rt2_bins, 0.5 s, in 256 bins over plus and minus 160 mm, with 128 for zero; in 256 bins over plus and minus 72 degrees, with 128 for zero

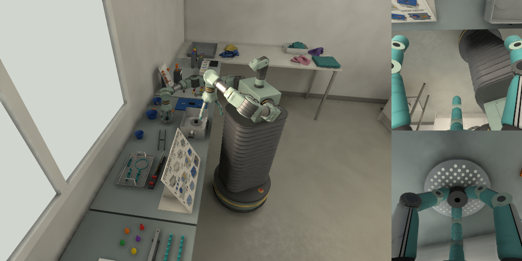R 611 -364 30, 0 0 -100, -98 -18 0, 25, tips 0 -20 146, 19 11 146, -16 9 146. L 442 90 344, 0 0 -100, 0 -100 0, 142, tips 0 82 147, 71 -41 147, -71 -41 147. Base. Camera 951 1169 1143, -28 -73 -63, -94 35 2

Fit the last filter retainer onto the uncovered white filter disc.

0 127 128 161 128 128 128 237 128 128 128 128 128 128 128 128 128 128 128 128 128 128 128 0 128 128 128 128 128 128 128 128 128 128 128 128
